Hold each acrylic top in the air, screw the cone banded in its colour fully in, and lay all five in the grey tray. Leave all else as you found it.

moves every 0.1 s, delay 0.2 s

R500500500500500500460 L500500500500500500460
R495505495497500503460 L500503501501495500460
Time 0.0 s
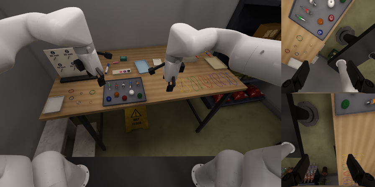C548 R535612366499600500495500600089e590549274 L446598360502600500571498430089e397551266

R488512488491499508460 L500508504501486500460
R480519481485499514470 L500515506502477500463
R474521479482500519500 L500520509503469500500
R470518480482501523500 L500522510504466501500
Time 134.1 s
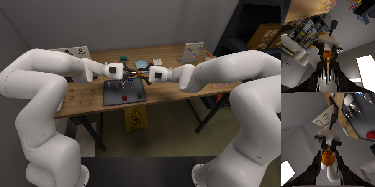C548 R498615394401503517491575434033e569554295 L487616395599496483509427568019e425564315

R501501500434502511500 L500500499566498488500
R501500500434503511500 L500500500566498488500
R500500500434503511500 L500499500566498488500
R500499500434503511500e498500499 L500499500566498488500e502500500
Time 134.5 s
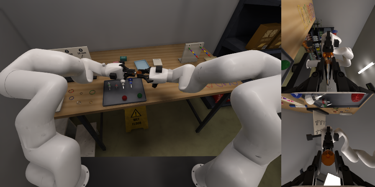C548 R498616393401504516483495401033e570554296 L487616395599497483495401487019e425564315

R500500500434502511500 L500500499566498489500e503500499
R501499500435503511500 L500500499566498489500e503500500
R500500500435503511500 L500500500565498489500
R501499500434503512500 L500500500566498488500
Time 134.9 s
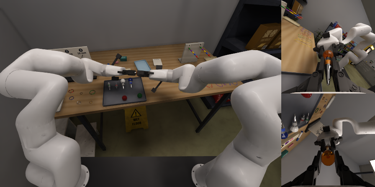C548 R498615393401504517487419442033e570554295 L487615395598497483484449416019e425564315

R501499501434503512500 L500500500565498488500
R500499501438503511500 L500500500562498489500
R500499501459502507500 L500500500541498493500
R500499500482501503500 L500500500519499497500
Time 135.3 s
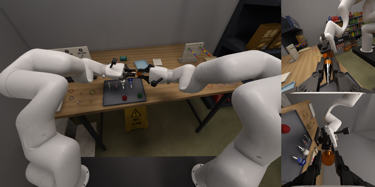C548 R498615393401503517501403526033e570554295 L488615395598496482485534407019e425564315

hold
hold
hold
L500500500500500500511
hold
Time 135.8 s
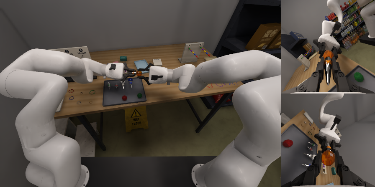C548 R498615393402504517505413550033e570553295 L488615395598497483488558419019e425564315

hold
hold
R500500500512499498500 L500500500487500502500
R500500500536498494500 L500500500463501506500
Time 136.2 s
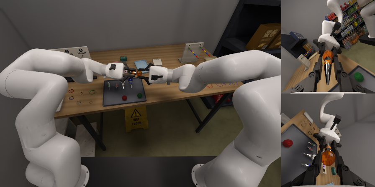C548 R498615393402504517505413550033e570553295 L488615395598497483488558419030e425564315

R500501500556498491500 L500500500444502510500e502500500
R500501500564498490500 L500500500436502511500e503500500
R500501500565498489500 L500500500434502511500
R500500500566498489500 L500500499433502511500
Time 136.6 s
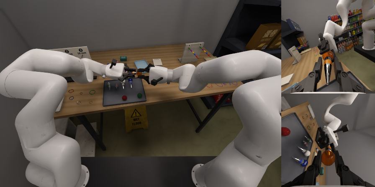C548 R498615393401504517498401512033e570554295 L488615395598496483484521403030e425564315

R500500500565498489500 L500500500434503511500
R500500500565498489500 L500500500435503511500
R501501501566498489500e496501500 L500500500434502511500
R500500500566498489500 L500500500435502512500
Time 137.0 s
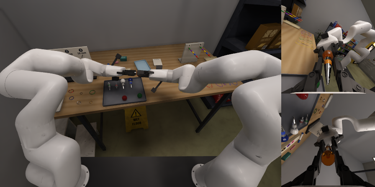C548 R498615393402503517486428432033e570554296 L488615395598496483484437424030e425564315

R500500500565498489500 L500499500434502511500
R500500501565498489500 L500500500435503511500e502501500
R500500501566498488500 L499500499434502511500e503501500
R500499501566498489500 L500500500434503511500
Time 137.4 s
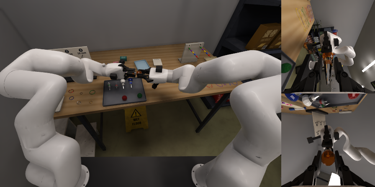C548 R498616393402503517483509402033e569554295 L488615395598497483497400501030e425564315

R500499501565498489500 L500500500434502511500
R500499501566498489500 L500501501434502512500
R500499500566498488500 L501500500434503512500
R500499500566498489500 L500499500434503511500
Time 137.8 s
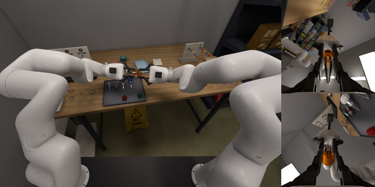C548 R498615394402503517493583445033e569554295 L488615395598496483511438578030e425564315

R500499500565497489500 L499500500435502511500
R499500499566497489500e496501499 L500500500434502511500e502500499
R500499499566498489500e496500498 L500500500435502511500e503500500
R500499499566498489500 L501500499434503511500
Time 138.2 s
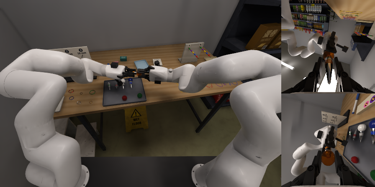C548 R498615394402503517508595529033e569554296 L488615395598496483517523596030e424564315

R500499500565498489500 L499500500434502511500
R499499500565498489500 L500500500434503511500
R500500499566498489500 L500500500435503511500
R500500499566498489500 L500500501434503511500
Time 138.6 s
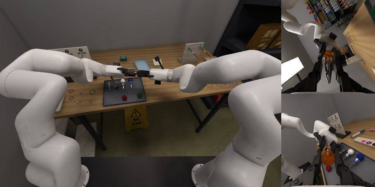C548 R498615394402503517517536592033e568554295 L488615395599496483511590542030e425564315

R500500499553498491500 L500500500448502509500
R499500500530499495500 L501500499470501505500
R500500500
hold
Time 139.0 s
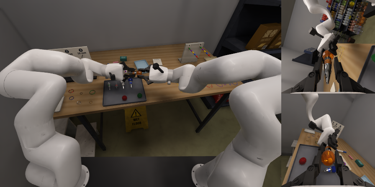C548 R498615393402503517514454588033e568554295 L488615395598496483497592461030e424564315

R500500500500500500500
R500500500 L500500500500500500470
hold
hold
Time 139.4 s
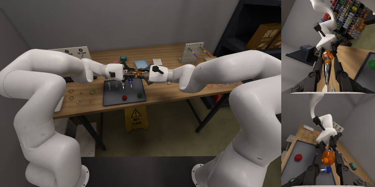C548 R498615393402503517513447584033e568554295 L488615395598496483496589454030e424564315

hold
R500499500496500500500 L500500500504500500500
R500500500477500504500 L500500500524499496500e504501500
R500499501455501508500 L500500500546498492500
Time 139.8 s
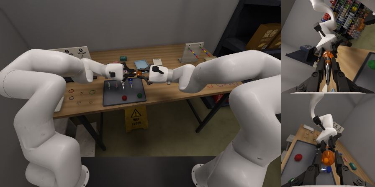C548 R498615393402503517513447584033e568554295 L488615395598496483496588454019e424564315

R500500501440502510500 L500501500560498490500
R500500501436502511500 L500500500564498490500
R501500501436503511500 L501500500564498490500
R501500501437502511500e498500500 L501500500564498489500
